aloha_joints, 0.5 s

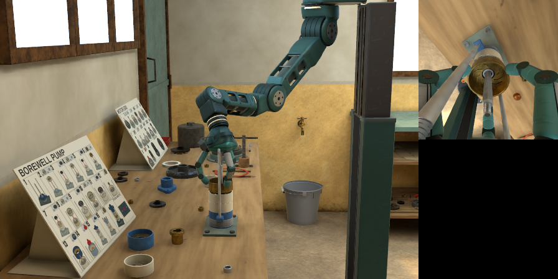R joints -46 46 56 39 -87 109, 415 451 145, 1 3 -100, 50 -86 -2, 66, tips 0 -40 150, 35 20 150, -37 21 150. Torso joints 717. Base. Camera 330 1911 565, 8 -98 -20, -100 -8 -2
[-0.804, 0.794, 0.972, 0.681, -1.526, 1.894, 0.44, 0.000, -0.040, 0.150, 0.035, 0.020, 0.150, -0.037, 0.021, 0.150, 0.717, 0.000, 0.000, 0.000]

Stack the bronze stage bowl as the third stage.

[-0.805, 0.795, 0.948, 0.681, -1.508, 1.879, 0.34, 0.000, -0.021, 0.144, 0.008, 0.009, 0.141, -0.008, 0.004, 0.138, 0.717, 0.000, 0.000, 0.000]
